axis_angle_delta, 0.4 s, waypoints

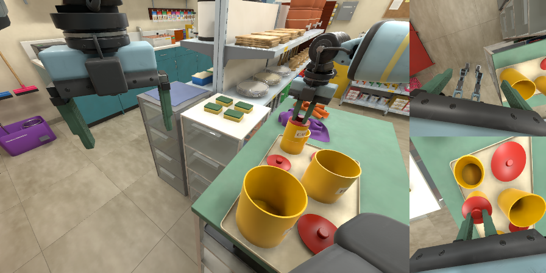R 492 -509 199, -1 1 -100, -91 -41 0, 21. L 432 -7 327, 0 0 -100, 0 -100 0, 110. Base. Camera 188 -34 478, 73 -31 -61, -39 -92 0

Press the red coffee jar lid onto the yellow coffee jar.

right position: 2.9 -6.9 0.8; rotation: -0.03 -0.02 -1.00 11.7; gripper: 0.0
left position: 0.0 0.0 0.0
base: 0.0 0.0 0.0
